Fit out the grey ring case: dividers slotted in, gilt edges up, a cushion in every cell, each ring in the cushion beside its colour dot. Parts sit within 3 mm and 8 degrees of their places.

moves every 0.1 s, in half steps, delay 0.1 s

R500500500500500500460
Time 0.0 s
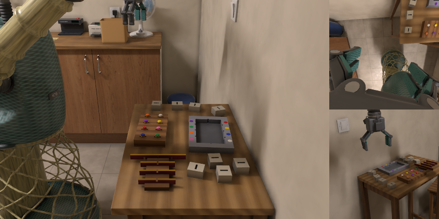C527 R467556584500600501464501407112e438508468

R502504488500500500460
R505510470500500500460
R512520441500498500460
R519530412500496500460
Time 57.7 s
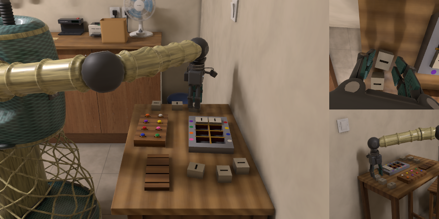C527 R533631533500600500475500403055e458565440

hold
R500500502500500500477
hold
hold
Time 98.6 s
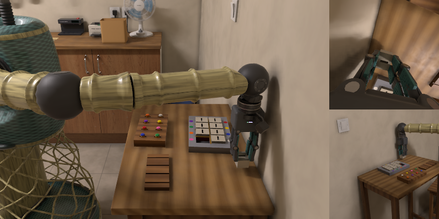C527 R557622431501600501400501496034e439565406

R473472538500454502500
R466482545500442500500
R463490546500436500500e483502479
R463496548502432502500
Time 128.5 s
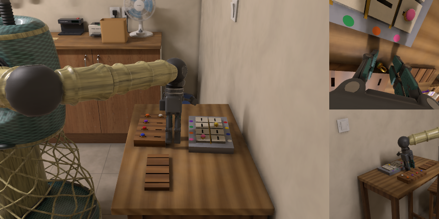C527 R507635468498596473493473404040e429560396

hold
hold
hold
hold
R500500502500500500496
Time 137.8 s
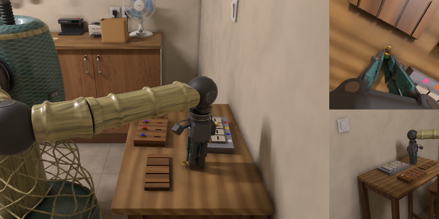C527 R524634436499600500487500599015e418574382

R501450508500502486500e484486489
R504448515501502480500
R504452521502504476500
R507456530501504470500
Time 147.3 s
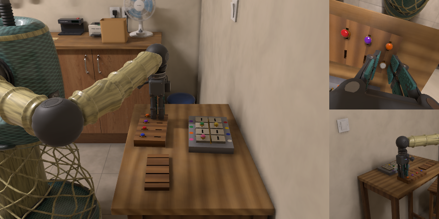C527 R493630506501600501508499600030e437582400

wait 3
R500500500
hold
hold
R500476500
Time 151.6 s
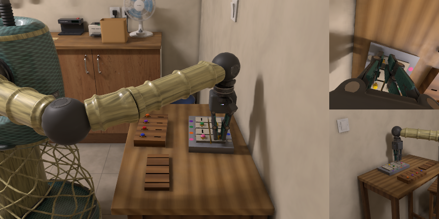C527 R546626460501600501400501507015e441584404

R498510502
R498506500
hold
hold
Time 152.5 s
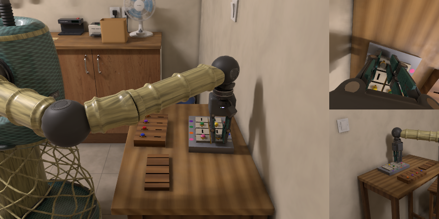C527 R546628460501600501400501507026e441585404

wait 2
R496480501500500500504
R487462504500496500500
R461460514500486500500
R437474522500476500500e473498467
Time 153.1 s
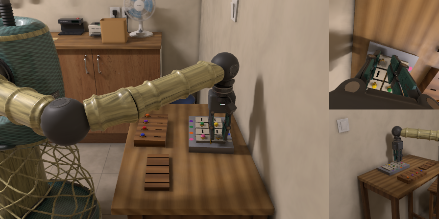C527 R543623461501600501400501505030e439582402

R425486523500460500500
R423494525500444502500
R422496527500434502500
R422498527500430502500e471508469
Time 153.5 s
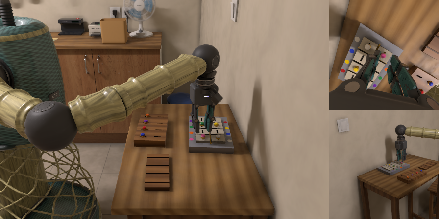C527 R527620467501600500404501471030e432582394

R420500527502430502500e473510471
R420502527502430502500e474510473
R422500527500430502500e470484472
R422500527500430502500e470468474
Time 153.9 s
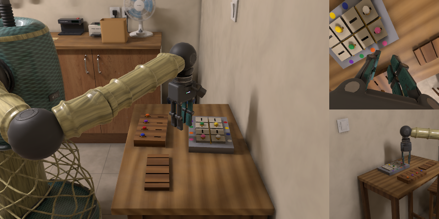C527 R510621472501600501432501427030e426582388

R420498527500430502500
R420500527502432502500
R425506525502444502500
R433510523500458502500e484510485
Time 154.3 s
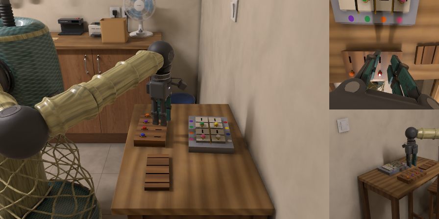C527 R493621478501600501476501403030e420580383

R453514516500474502500e490512490
R472518509500486502500e495512495
R489512506
R497504504
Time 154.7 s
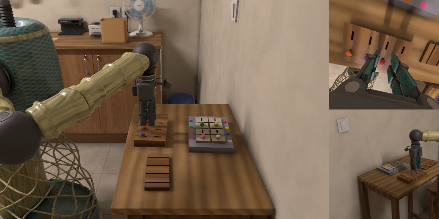C527 R484624481501600500493500400030e419582382

hold
hold
hold
hold
hold
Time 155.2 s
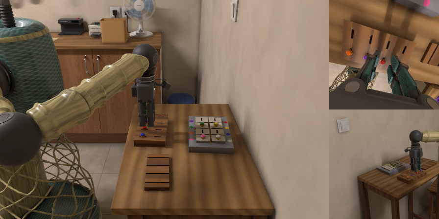C527 R484624481500600500493500400030e419582382

R498512500
R498522502
R500526502
R500520502
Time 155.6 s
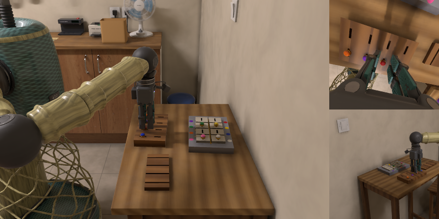C527 R484628481500600500493500400030e419584382

R500512500
R500506500
hold
hold
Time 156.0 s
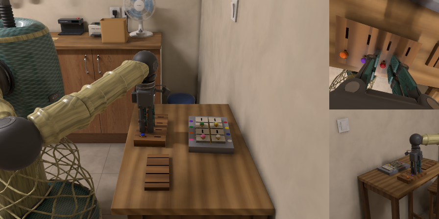C527 R484630481500600500493500400030e418585382

R500498500500500500479
hold
hold
hold
hold
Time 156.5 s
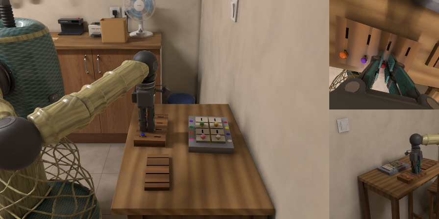C527 R484630481500600500493500400014e418585382

hold
R500476502
R502452502e504484503
R510446504500502500500e509482508
R522456504500508500500e512476512
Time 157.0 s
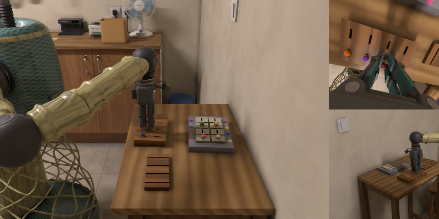C527 R484623482501600501493501400014e419582382

R545466508500520500500e523476522
R567472514500532500500e537482535
R578482518500548500500
R582492516500560498500
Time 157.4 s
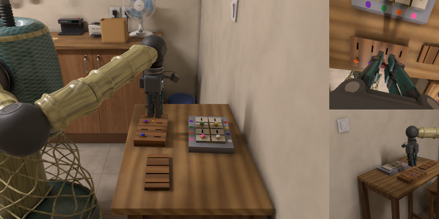C527 R495616484500600501474501403014e426577389

R583498514498566498500
R580500516498568498500
R582502518500568498500e539496545
R582502516500568498500e542502550
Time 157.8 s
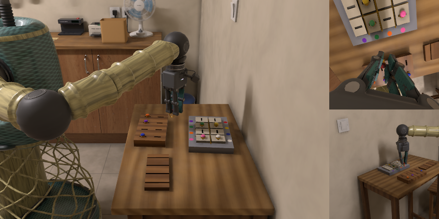C527 R513615487500600501431500427014e436574399

R583502514498570498500
R582502516498570498500
R582502518498566498500
R580504516500564498500
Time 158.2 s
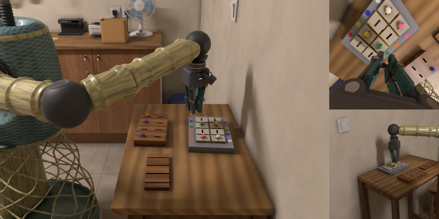C527 R531615490499600501404500471014e445573412

R576508515500554498500
R567514514498540498500
R545518510498524498500
R522520504
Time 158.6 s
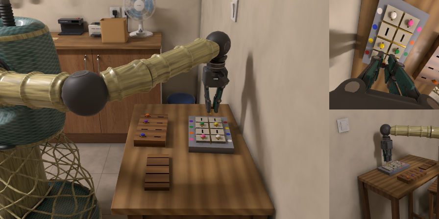C527 R547617493499600501400499506014e451573423

R506514499500504498500
R502506500500502498500
hold
hold
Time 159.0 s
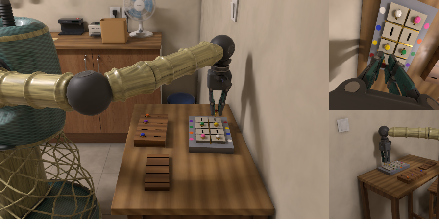C527 R549620493501600501400501509014e451574423

hold
hold
hold
R498510500
R498520498e501518496
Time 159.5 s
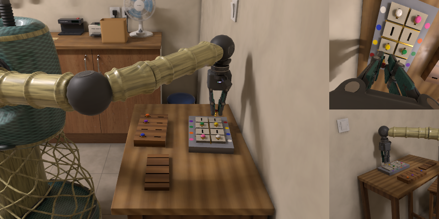C527 R548620493501600501400501509014e451574423

R498522498
R500518500
R500514502
R500516502
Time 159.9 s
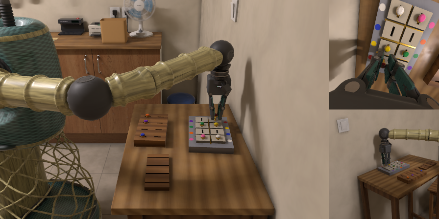C527 R548625493501600501400501509014e452577423

R500516500
R500514500
R500510500
R500506502
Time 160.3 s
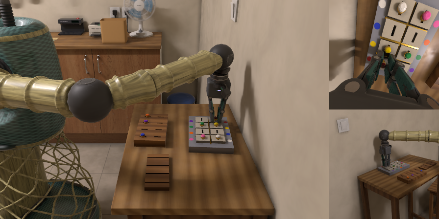C527 R549628493501600501400501509014e452579422

hold
R498502500
hold
hold
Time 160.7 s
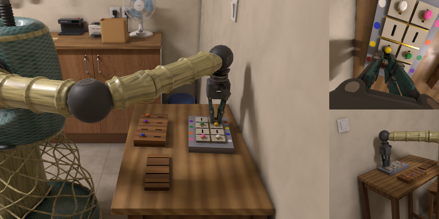C527 R548628493501600501400501509014e451579422

R500500500500500500511
hold
hold
hold
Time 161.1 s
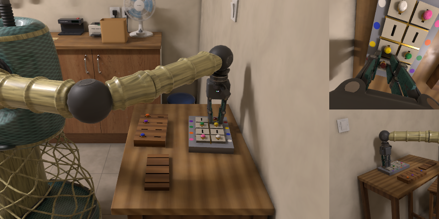C527 R548628493501600501400501509026e451579422

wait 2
R496480501500500500505
R487462502500496500500
R462462499500488500500
R435474499500476500500
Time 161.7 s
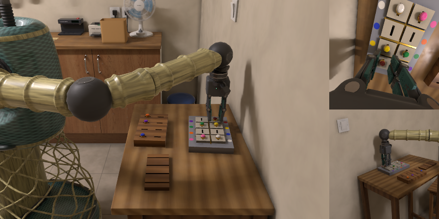C527 R546623493501600501400501506031e450576420

R423486499500458500500
R421492500500444502500e472508452
R418498502500434502500
R418500502500430502500
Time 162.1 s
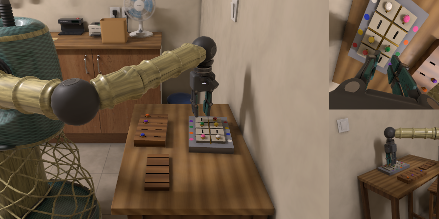C527 R530620493501600501404502473031e443576408

R417500500500428502500
R416500502500428502500
R416500502500428502500e472514463
R419500500500428502500
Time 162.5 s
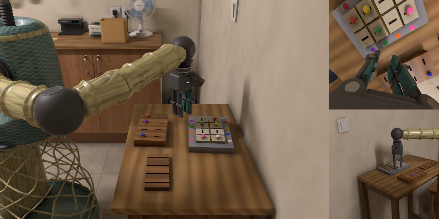C527 R512621494502600500431502427031e436577399

R419502500500430502500
R418502502500434502500
R422504503500444502500
R431510500499456504500e478514476
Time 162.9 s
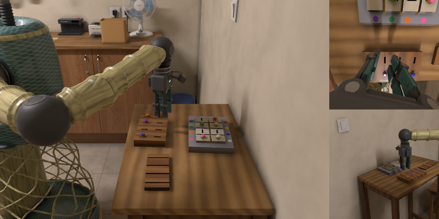C527 R494621494502600500475501403031e429578392

R449516501501472504500e485518483
R471518501502488502500e492516490
R487510502500496502500
hold
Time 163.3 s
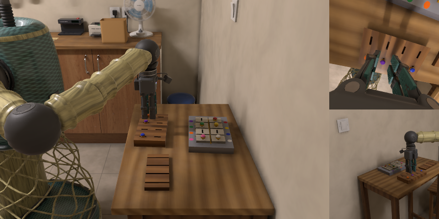C527 R485624494501600501492501400031e427581389

hold
R500500500500500500500
hold
hold
hold
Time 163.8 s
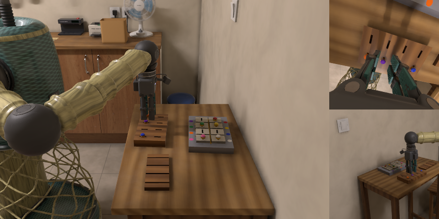C527 R484624494501600501493501400031e427581389

hold
R500512502
R500522502
R502526500
R500522500
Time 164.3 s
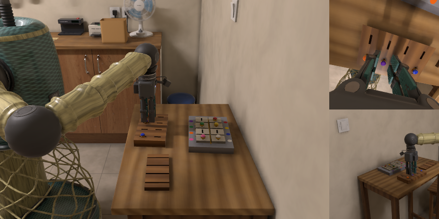C527 R485628494501600501493501400031e427583389

R500514500
hold
R500500500
R500500502500500500478
hold
R500500500
hold
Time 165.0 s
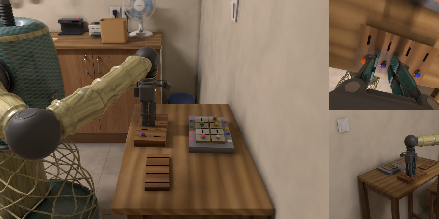C527 R485630494501600501493501400031e427583389

hold
hold
hold
hold
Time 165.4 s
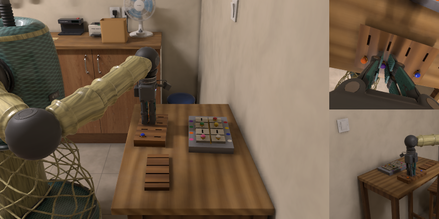C527 R485630494501600501493501400014e427583389

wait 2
R500476502
R500452500e501478504
R506448501500502500500e503480505
R514460500500508500500
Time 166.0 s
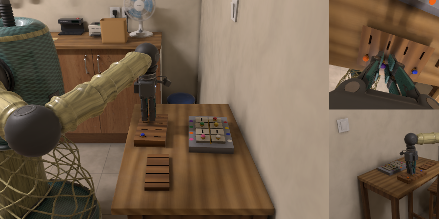C527 R485623494501600501493501400014e427580390

R534468502500520500500
R548472502500534500500
R559480502500548500500
R563490501500558500500e522488526
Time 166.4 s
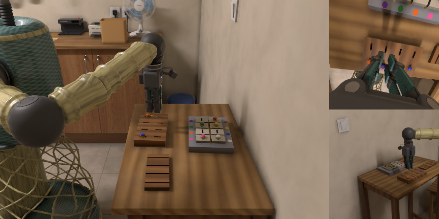C527 R493616494500600501473501404014e431575394

R565496501500564498500e522492526
R565498501498568498500e522492526
R562498503498568498500e523494528
R563500501500566498500e521492528
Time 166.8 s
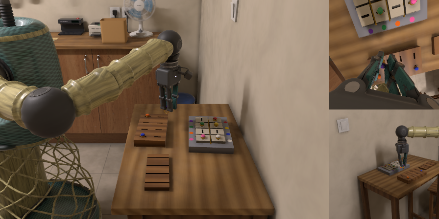C527 R507615494500600501431500428014e436574400

R565502501500568498500e523492530
R565500501500568498500
R562502503500564498500
R563504501500562498500
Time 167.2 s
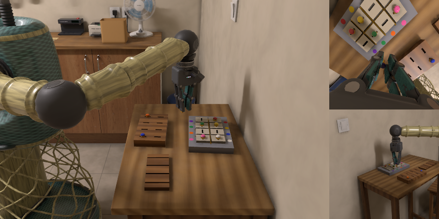C527 R521615494500600501405500470014e441572407

R563508501498552498500
R559512502498538498500
R540516501500524498500
R520520499500512498500
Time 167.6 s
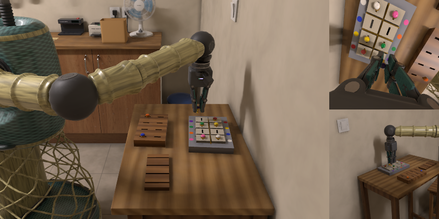C527 R534618494500600501400500505014e446572414

R506514499
R502504500
hold
R500500500
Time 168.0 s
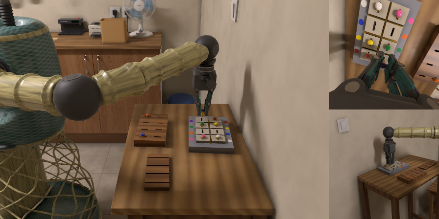C527 R536620494501600501400501508014e446572414

hold
hold
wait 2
R500510502
R500520502
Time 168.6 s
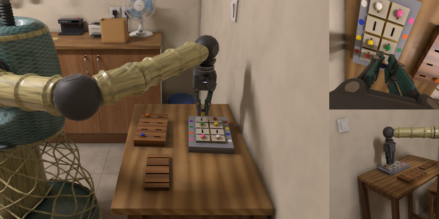C527 R536621494501600501400501508014e446573414

R500520502e500516498
R500516500e500514498
R498516500e500512498
R500516500
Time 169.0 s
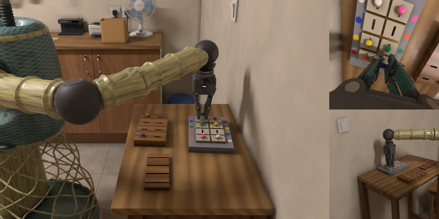C527 R536625494501600501400501508014e446576414

R500516500
R500512502
R500510502
R500506500
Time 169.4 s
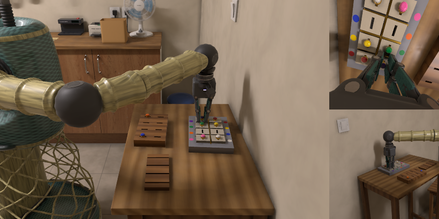C527 R536628494501600501400501508014e446577414

R500504500
hold
hold
R500500502500500500511
hold
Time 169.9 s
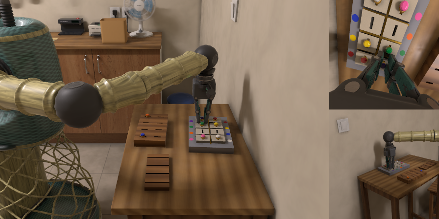C527 R536628494501600501400501508015e446577414

hold
hold
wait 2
R496482497500500500505
R489464494500496500500
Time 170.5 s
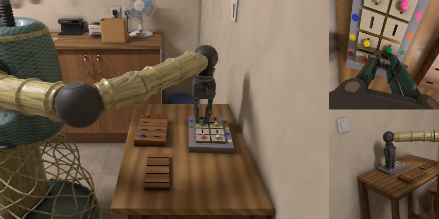C527 R536628494501600501400501508026e446577414

R468462486500488500500
R447472477500476500500
R439484467500458502500
R435492466500444502500e459508444
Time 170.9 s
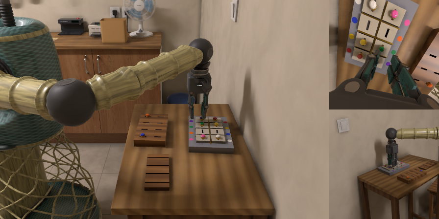C527 R527621490501600501400502494031e440573405

R433498468500436502500e461516446
R433500468500430502500
R433500466500428502500
R433500466500430502500
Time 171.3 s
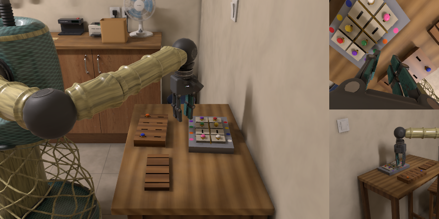C527 R513620483501600501415502448031e431576394

R433500468500430502500
R433500468500428502500e455514456
R433502468500430502500e455518458
R433504468500434502500e451514457
